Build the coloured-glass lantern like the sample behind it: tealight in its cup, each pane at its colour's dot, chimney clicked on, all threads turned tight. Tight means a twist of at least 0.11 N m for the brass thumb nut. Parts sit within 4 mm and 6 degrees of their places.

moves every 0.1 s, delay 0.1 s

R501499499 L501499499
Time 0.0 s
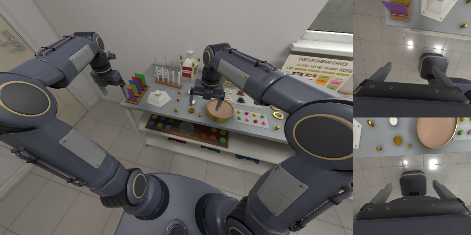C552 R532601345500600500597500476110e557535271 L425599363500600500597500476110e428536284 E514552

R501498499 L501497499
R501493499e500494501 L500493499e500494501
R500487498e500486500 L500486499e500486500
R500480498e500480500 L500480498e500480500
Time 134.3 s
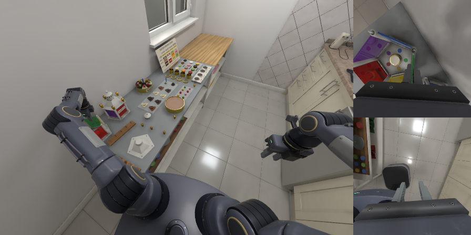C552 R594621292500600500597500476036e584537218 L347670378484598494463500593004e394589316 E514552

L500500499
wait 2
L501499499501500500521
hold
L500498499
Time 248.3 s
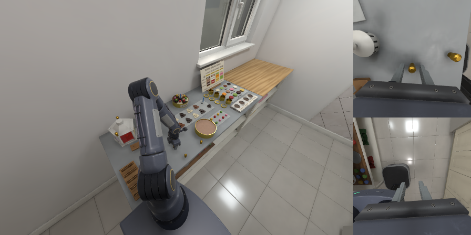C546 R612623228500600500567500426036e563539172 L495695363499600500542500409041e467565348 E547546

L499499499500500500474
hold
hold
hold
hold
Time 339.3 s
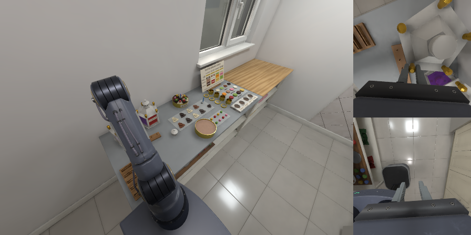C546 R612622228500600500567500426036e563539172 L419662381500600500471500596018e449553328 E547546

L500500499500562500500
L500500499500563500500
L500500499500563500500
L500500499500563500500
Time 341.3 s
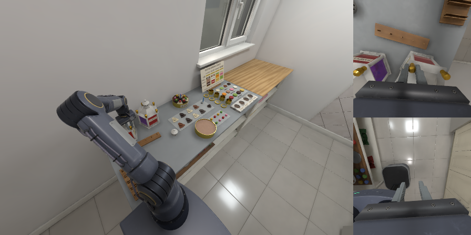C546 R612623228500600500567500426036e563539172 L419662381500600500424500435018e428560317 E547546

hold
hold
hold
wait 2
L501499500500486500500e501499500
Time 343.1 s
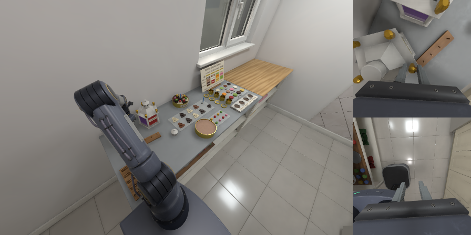C546 R612623228500600500567500426036e563539172 L419662381500600500597500477027e439555323 E547546

L500500498500437500500
L501499499500438500500
L500499499500437500500
L500499500500438500500e507499504
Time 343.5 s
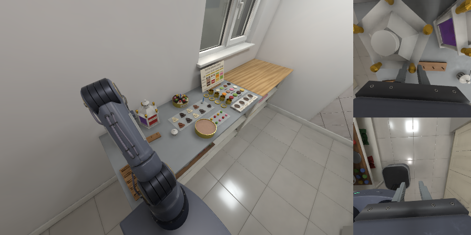C546 R612623228500600500567500426036e563539172 L419662381500600500586500551027e443554325 E547546

L500499499500439500500
L500499499500438500500
L500499499500437500500
L500499500500438500500
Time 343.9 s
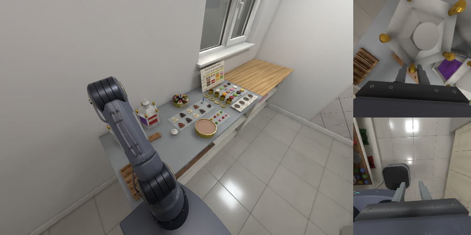C546 R612622228500600500567500426036e563539172 L419662381500600500505500600027e446553327 E547546

L500499499500438500500
L500500499500437501500e507499504
L500500499500440501488
L500499499500449500500
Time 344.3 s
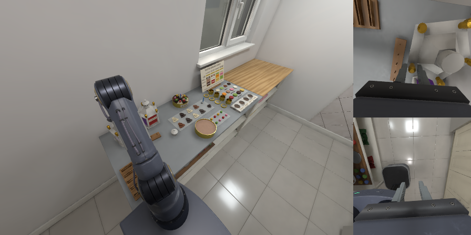C546 R612622228500600500567500426036e563539172 L419662381500600500426500567027e450553330 E547546

L501499499501462500500
L500499499501491500500
L500499499500521500500
L500499499500544500500
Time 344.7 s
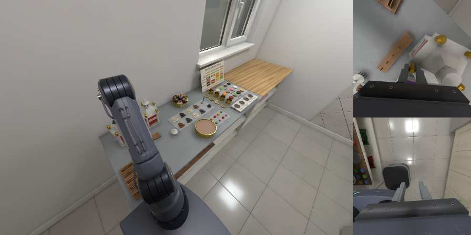C546 R612623228500600500567500426036e563539172 L419662381500600500407500538018e452553331 E547546

L500499499500555500500
L500499499500561500496
L500499499500563500500e489501493
L500499499500562500500
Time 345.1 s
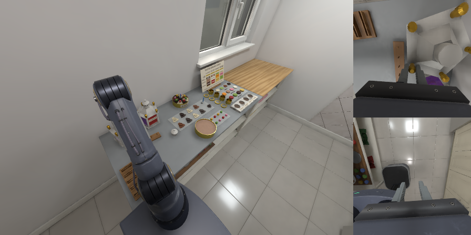C546 R612623228500600500567500426036e563539172 L419662381500600500461500592018e450553329 E547546

L500499499500561500500
L500499499500562500500
L500499499500562500500
L500499499500563500500e489502494
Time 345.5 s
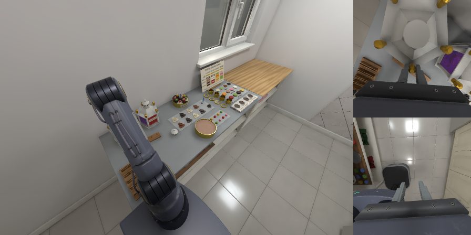C546 R612622228500600500567500426036e563539172 L419662381500600500544500590018e446553327 E547546

L500499499500563500500
L500499499500563500500
L500499499500562500500
L500499499500563500500e489503494
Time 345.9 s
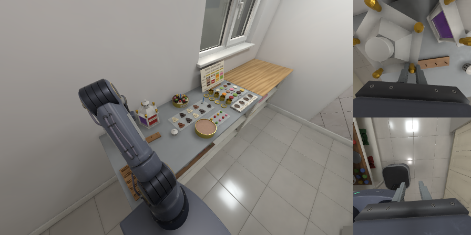C546 R612623228500600500567500426036e563539172 L419662381500600500597500522018e442554324 E547546

L500499499500563501500
L500499499500563501500
L500499499500561500500
L500499499500563500500e488505493
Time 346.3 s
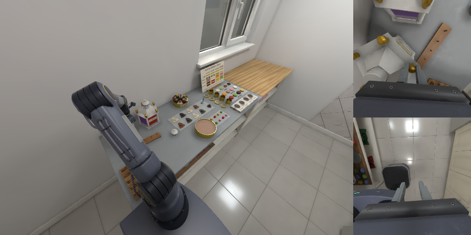C546 R612623228500600500567500426036e563539172 L419662381500600500586500448018e438555322 E547546

L500499499500563500500
L500499499500562500500
L500500499500563500500
L500500499500562500500e487507493
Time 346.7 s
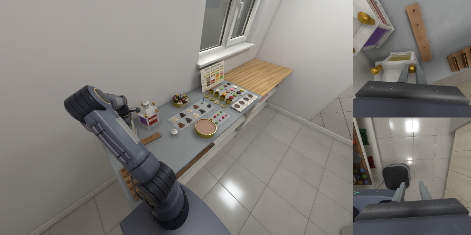C546 R612623228500600500567500426036e563539172 L419662381500600500503500400018e434557319 E547546

L500500499500560500500
L500500499500552500500
L500499499500542500510
L500499499500524500509
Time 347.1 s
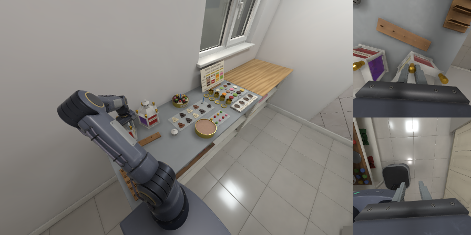C546 R612623228500600500567500426036e563539172 L419662381500600500432500427018e429560317 E547546

hold
hold
hold
hold
hold
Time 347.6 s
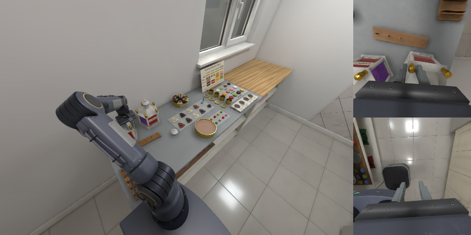C546 R612623228500600500567500426036e563539172 L419662381500600500422500437027e428560316 E547546

hold
L500500500500485500500
L500500500500469500500
L501499500500453500500e508495504
L501499499500445500500
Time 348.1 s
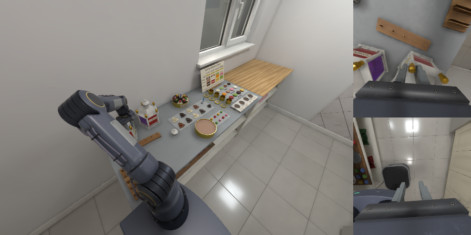C546 R612622228500600500567500426036e563539172 L419662381500600500443500418027e429560317 E547546

L500499499500440500500
L500499499500439500500
L500499499500437500500
L501499499500438500500e510495505
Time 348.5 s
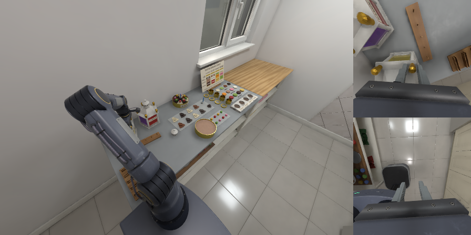C546 R612622228500600500567500426036e563539172 L419662381500600500523500403027e434557320 E547546

L500499499500437500500
L500499499500438500500
L500499500500438500500
L501499499500439500500
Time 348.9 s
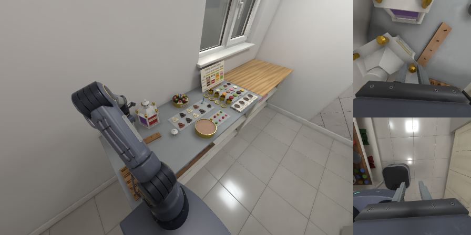C546 R612623228500600500567500426036e563539172 L419662381500600500590500457027e438555322 E547546

L500499499500439500500e508498504
L500499499500438500500
L500499499500438500500
L501499499500438500500
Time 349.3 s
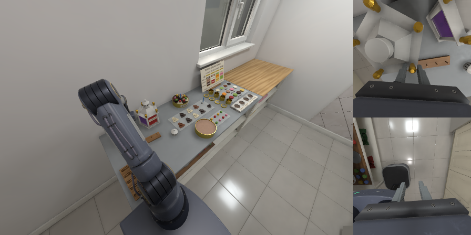C546 R612622228500600500567500426036e563539172 L419662381500600500591500541027e442554324 E547546

L500500499500437500500
L500500499500437500500
L500499499500439500500e506499504
L500499499500438500500
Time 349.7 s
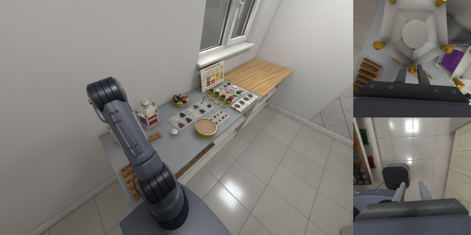C546 R612622228500600500567500426036e563539172 L419662381500600500526500597027e446554327 E547546

L500499499500438500500
L501499500500438500500
L501499500500439500500
L500499499500440500488
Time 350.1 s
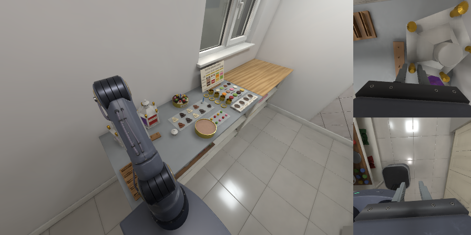C546 R612622228500600500567500426036e563539172 L419662381500600500451500587027e449553329 E547546

L500499499500447500500e505499503
L500499499501461500500
L499500499500491501500
L500500499500521500500
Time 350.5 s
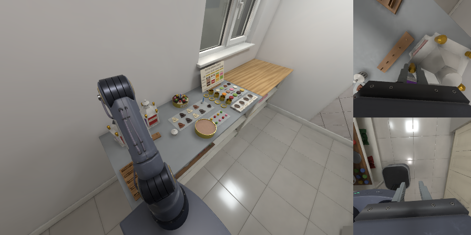C546 R612623228500600500567500426036e563539172 L419662381500600500405500530019e452553331 E547546

L500500499500544500500
L500500499500556500500
L500500499500562500500
L500500499500562500500
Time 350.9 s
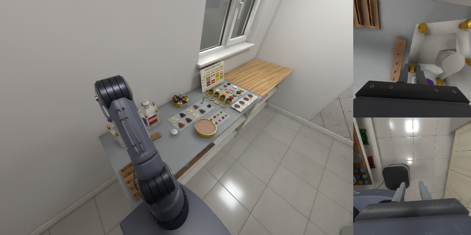C546 R612623228500600500567500426036e563539172 L419662381500600500441500581018e450553330 E547546

L500500499500563500500e489501493
L500500499500562500500
L500500499500562500500
L500500499500563500500
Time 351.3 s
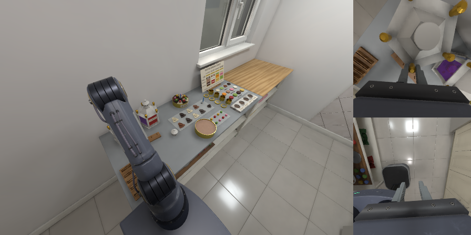C546 R612623228500600500567500426036e563539172 L419662381500600500524500597018e446554327 E547546

L500500499500563500500
L500500499500562500500e489503494
L500500499500562500500
L500500499500561500500
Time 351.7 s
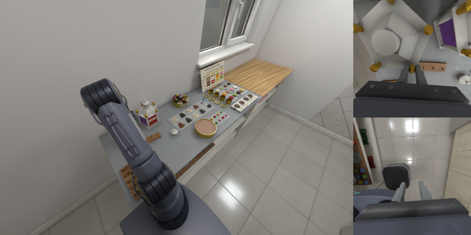C546 R612623228500600500567500426036e563539172 L419662381500600500590500543018e443554325 E547546

L500500499500562500500
L500500499500562500500
L500500499500562500500e488504494
L500500499500562500500
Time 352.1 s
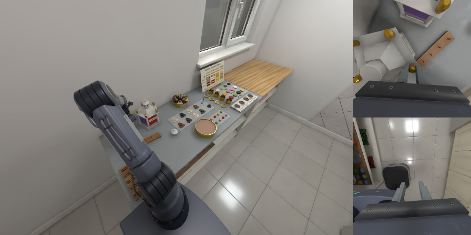C546 R612623228500600500567500426036e563539172 L419662381500600500591500458018e439555323 E547546

L500500499500563500500
L500500499500563500500
L500500499500562500500e488506493
L500500499500562500500
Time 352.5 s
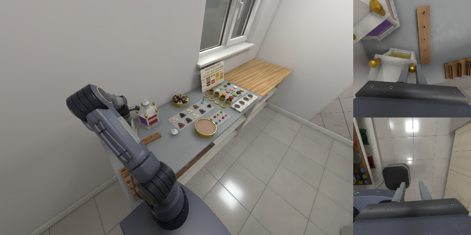C546 R612623228500600500567500426036e563539172 L419662381500600500526500403018e435557320 E547546

L500500499500563500500
L500500499500561500500e487507493
L500500499500552500500
L500500499500541500510
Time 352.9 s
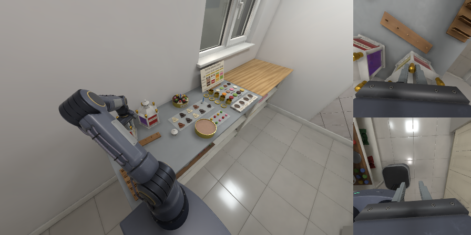C546 R612623228500600500567500426036e563539172 L419662381500600500444500417018e430559318 E547546

L500500499500524500509
hold
hold
hold
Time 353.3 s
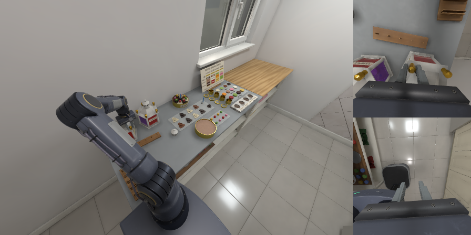C546 R612623228500600500567500426036e563539172 L419663381500600500422500437028e427561316 E547546

hold
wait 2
L501499500500486500500
L501499499500469500500
L501499500501453500500
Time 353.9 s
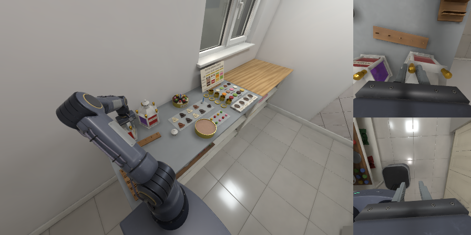C546 R612623228500600500567500426036e563539172 L419663381500600500426500432027e428561317 E547546

L500499499500444500500e510494505
L500499499500439500500
L500499499500439500500
L501499499500437500500
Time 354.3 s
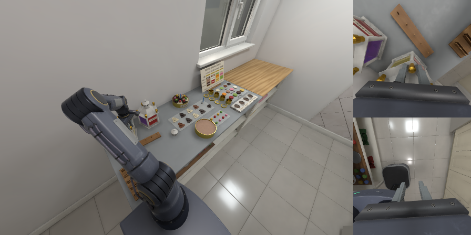C546 R612623228500600500567500426036e563539172 L419663381500600500490500400027e432558319 E547546

L500499499500437500500e510496506
L500499500500439500500
L500500499500438500500
L501499499500438500500
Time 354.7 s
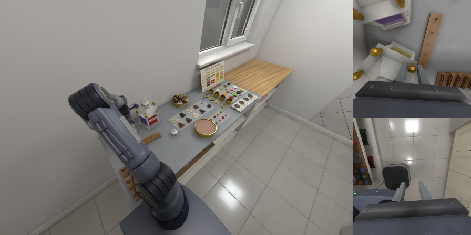C546 R612623228500600500567500426036e563539172 L419662381500600500571500430027e437556321 E547546

L500499499500438500500
L500499500500438500500e507498505
L500500500500437500500
L500500499500438500500
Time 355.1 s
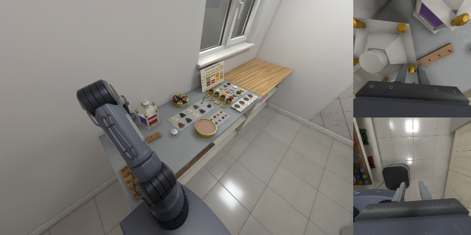C546 R612623228500600500567500426036e563539172 L419662381500600500599500510027e441555324 E547546

L500499499500438500500
L500499499500438500500
L500499499500438500500
L501499499500438500500e507499503
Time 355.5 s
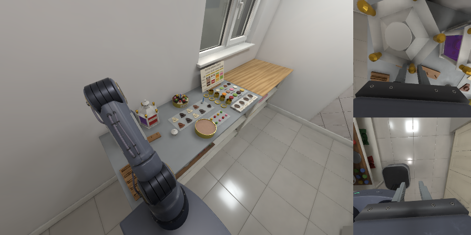C546 R612623228500600500567500426036e563539172 L419663381500600500556500583027e445554327 E547546

L501499499501437500500
L500499499501439500500
L500499499500437500500
L500499499500438500500
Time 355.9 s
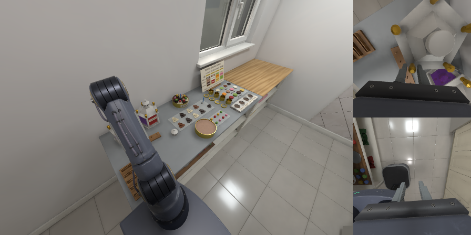C546 R612622228500600500567500426036e563539172 L419662381500600500473500596027e448553328 E547546

L500500499500440500483
L500499499500448500500
L500499499500461500500e503500502
L500499499500491500500
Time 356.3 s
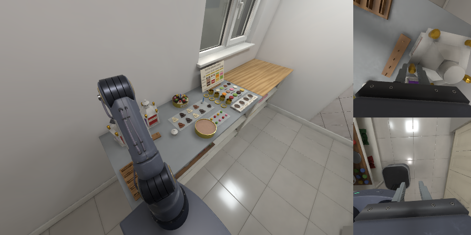C546 R612622228500600500567500426036e563539172 L419662381500600500411500545027e452553331 E547546

L500499499500521500500
L500499499500544500500
L500499499500555500500
L500499499500561500492
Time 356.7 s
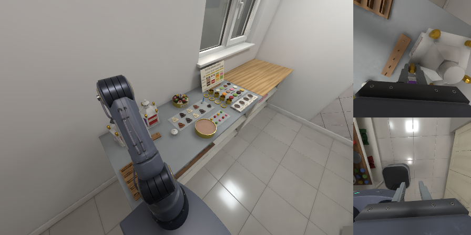C546 R612622228500600500567500426036e563539172 L419662381500600500419500559018e451553330 E547546

L500499499500562500500
L500499499500562500500e489501493
L500499499500563500500
L500499499500563500500
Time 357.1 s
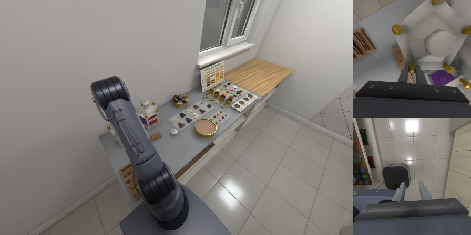C546 R612622228500600500567500426036e563539172 L419662381500600500492500600018e448553328 E547546

L500499499500562500500
L500499499500562500500
L500499499500562500500
L500499499500563500500e488502493
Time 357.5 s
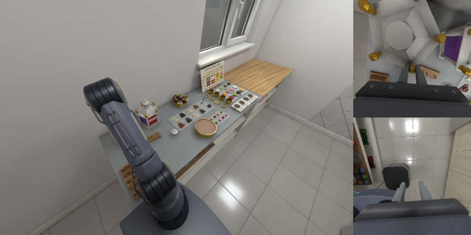C546 R612622228500600500567500426036e563539172 L419662381500600500571500570018e444554326 E547546

L500499499500562500500
L500499499500562500500
L500499499500561500500
L500499499500563500500
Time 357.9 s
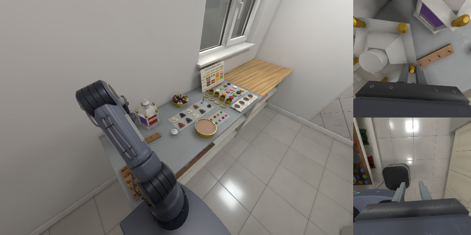C546 R612623228500600500567500426036e563539172 L419663381500600500599500490018e440555323 E547546

L500499499500562501500e489504493
L500499499500562501500
L500499499500563500500
L500499499500562500500
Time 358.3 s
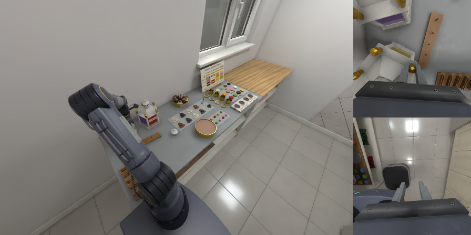C546 R612623228500600500567500426036e563539172 L419663381500600500555500417018e435556321 E547546

L500499499500562500500
L500499499500561500500e487507492
L500499499500560500500
L500499499500554500500
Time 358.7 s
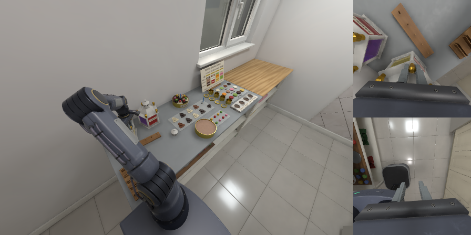C546 R612622228500600500567500426036e563539172 L419663381500600500473500404018e431559318 E547546

L501499499500543500500
L501499499500524500500
hold
hold
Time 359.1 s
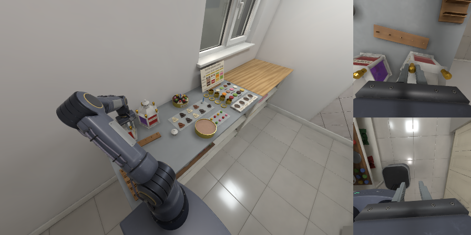C546 R612622228500600500567500426036e563539172 L419662381500600500424500435018e428560316 E547546

L500499499500501500500
hold
hold
L500499499500501500513
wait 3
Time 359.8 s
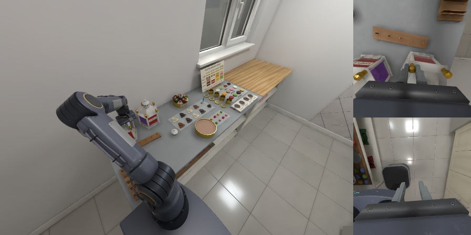C546 R612622228500600500567500426036e563539172 L419662381500600500422500437023e428560316 E547546

hold
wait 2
L501493499
L501485499500500500509
L503474500501499500500
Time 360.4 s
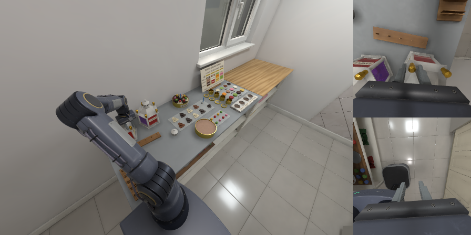C546 R612622228500600500567500426036e563539172 L419661381500600500422500437031e428560316 E547546

L509469501500498500500
L526476504500496500500
L543490507500494500500e513491505
L555504509500491500500
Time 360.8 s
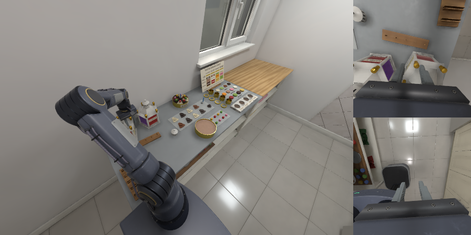C546 R612622228500600500567500426036e563539172 L426651382500600500425500434040e433554314 E547546

L561512511500488500500
L563516511500487500500
L564517511501486500500
L564517511500486500500
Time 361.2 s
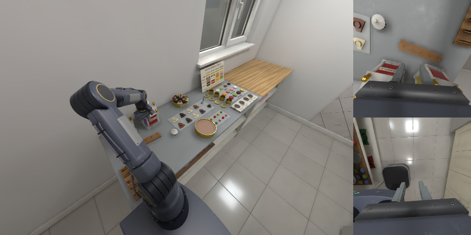C546 R612623228500600500567500426036e563539172 L450656387500600500436500423040e438555321 E547546

L564517511500485499500
L563517511500486499500e515517532
L562518510501487500500e518519532
L557521509501489500500e520521532
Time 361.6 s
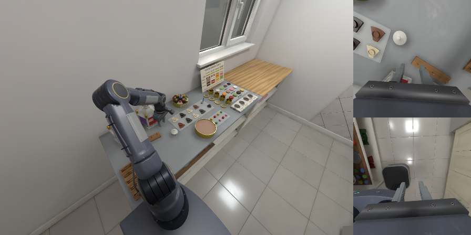C546 R612623228500600500567500426036e563539172 L477664391500600500453500412040e444560333 E547546

L549524508500490500500e521522531
L533525505500493500500e516520525
L519523503501496500500
L507518500501498499500
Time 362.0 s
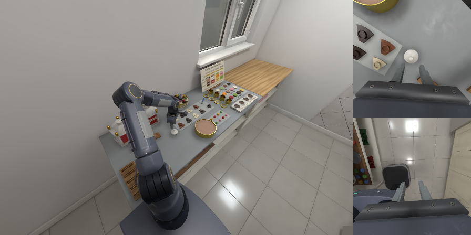C546 R612623228500600500567500426036e563539172 L494674394499600500464499407040e452569346 E547546

L502512499
L499505499
L499501499500500500500
hold
